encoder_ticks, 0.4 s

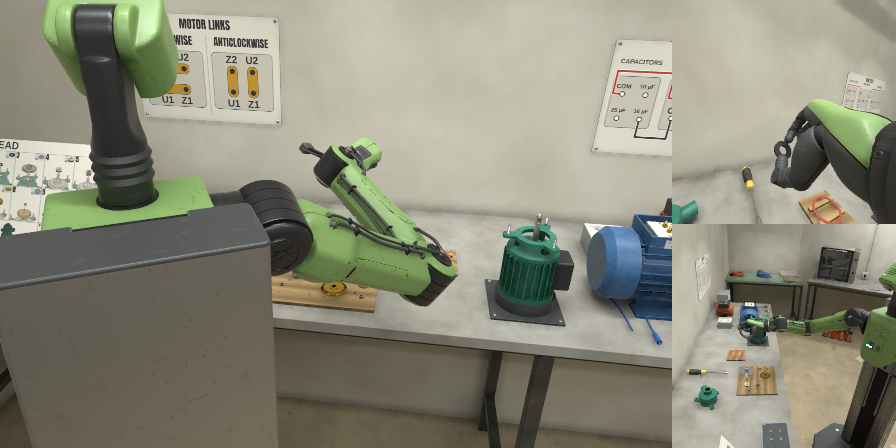R joints 14 57 112 -74 89, 570 -505 256, 67 -20 -71, 28 -82 50, 12, tips 18 27 107, 17 65 108, 6 44 66, -10 41 59. Torso joints 687. Base. Camera -609 -2 767, 83 -32 -46, -35 -94 2
2206,2695,3323,1208,3057,12,18,27,107,17,65,108,6,44,66,-10,41,59,687,0,0,2048

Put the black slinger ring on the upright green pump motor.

2200,2702,3323,1211,3065,0,17,30,105,18,60,106,6,44,66,-10,41,59,687,0,0,1921
